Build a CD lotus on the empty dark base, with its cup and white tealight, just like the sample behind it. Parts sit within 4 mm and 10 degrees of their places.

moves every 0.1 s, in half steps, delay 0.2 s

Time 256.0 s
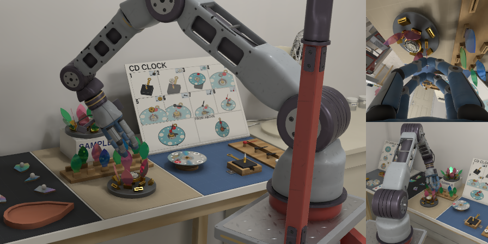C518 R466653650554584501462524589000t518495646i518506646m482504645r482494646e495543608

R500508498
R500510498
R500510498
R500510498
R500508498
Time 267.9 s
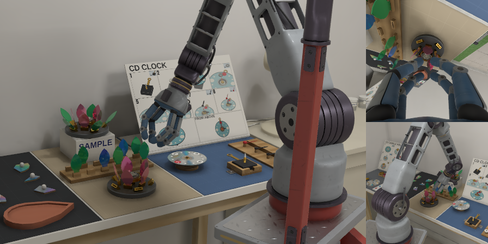C518 R484642653457585469574514435013t518486647i518514646m482514646r482485647e540517620

R476528596487528488500
R473544571491522491500
R476550547495516493500
R481540520499510496500
R487530506
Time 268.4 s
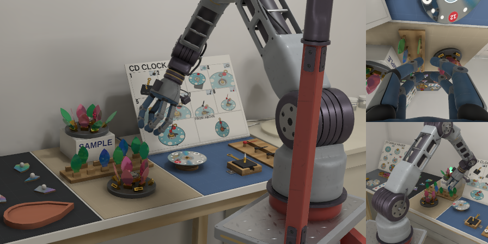C518 R479646676459586470559499419013t518486647i518514646m482514646r482485647e536529631

hold
R498506500
hold
hold
hold
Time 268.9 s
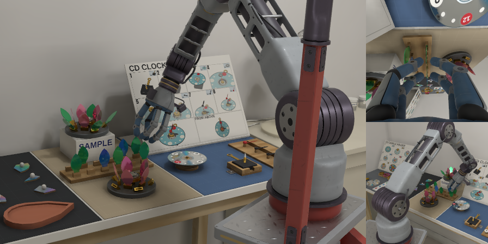C518 R476652679460587471555498417013t518486647i518514646m482514646r482485647e533534634

R498504500
R496510498498500502500
R495518495
R493520495t500503500i500499501m500499501r500502500
R493516495t500506500i500496501m500496501r500505500
R494512497i500496500m500495500r500505500
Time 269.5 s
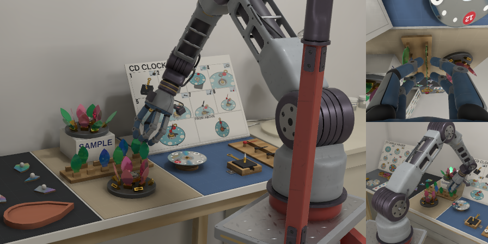C518 R475655678459586470555497417012t518486647i518514646m482514647r482486647e533536635

Rt500506500i500494500m500494500r500505500
Rt500505500i500494500m500493500r500506500
Ri500495500m500494500r500505500
Rt500502499i500498499m500498499r500501499
Rt500507496i500490495m500490495r500509495
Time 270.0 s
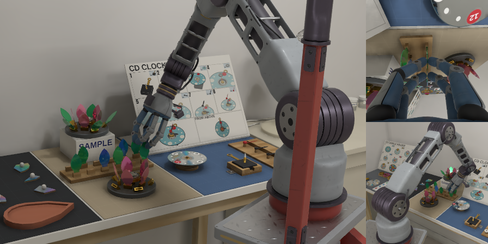C518 R474656677459586470555497417000t518494647i518509648m482507648r482492647e532537636

R500496500t500514492i500481489m500482489r500518490
R500486500t500517491i500475486m500477486r500523487
R500476496504498500500i500476487
R501474490508492499500
R500472480516482500500
